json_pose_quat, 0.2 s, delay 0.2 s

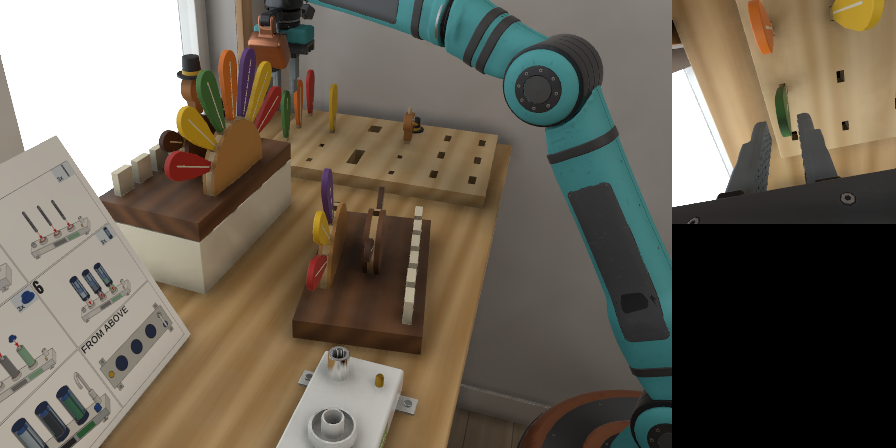R 885 -280 148, -1 0 -100, -100 -4 1, 24. Base. Camera 395 855 554, 27 -82 -51, -95 -33 3
{"arm": {"position": [0.885, -0.280, 0.148], "rotation": [0.002, 0.720, -0.694, -0.002], "gripper": 0.024}, "base": [0.000, 0.000, 0.000]}

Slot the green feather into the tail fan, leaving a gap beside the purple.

{"arm": {"position": [0.885, -0.280, 0.118], "rotation": [-0.001, 0.717, -0.698, 0.000]}}
